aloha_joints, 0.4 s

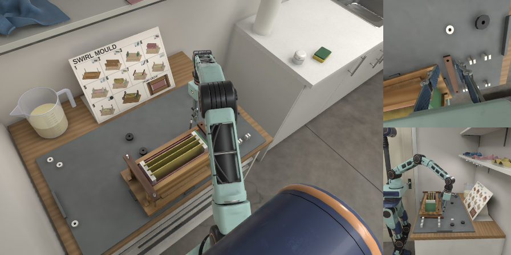R joints 26 57 -9 64 3 69 -30, 530 -319 85, -18 2 -98, -5 -100 -1, 48. Torso joints 447. Base. Camera -1 222 1052, 42 -39 -82, -60 -80 8
[0.454, 0.998, -0.155, 1.114, 0.061, 1.200, -0.528, 0.35, 0.447, 0.000, 0.000, 0.000]

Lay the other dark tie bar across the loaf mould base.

[0.452, 1.014, -0.153, 1.129, 0.062, 1.160, -0.525, 0.35, 0.447, 0.000, 0.000, 0.000]
